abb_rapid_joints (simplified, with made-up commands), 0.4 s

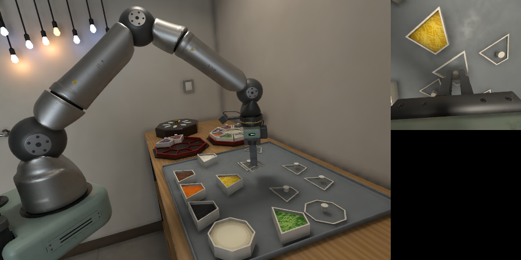R joints 25 45 -24 92 23 48 13, 465 -379 899, 0 0 -100, 95 32 0, 14. Torso joints 538. Camera -183 -610 1208, 80 54 -26, 53 -84 -12
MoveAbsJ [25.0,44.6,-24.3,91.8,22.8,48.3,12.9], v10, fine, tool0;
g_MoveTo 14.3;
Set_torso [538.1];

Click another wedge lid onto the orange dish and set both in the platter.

MoveAbsJ [22.0,34.5,-24.8,111.4,22.2,38.8,10.8], v300, fine, tool0;
g_MoveTo 0.3;
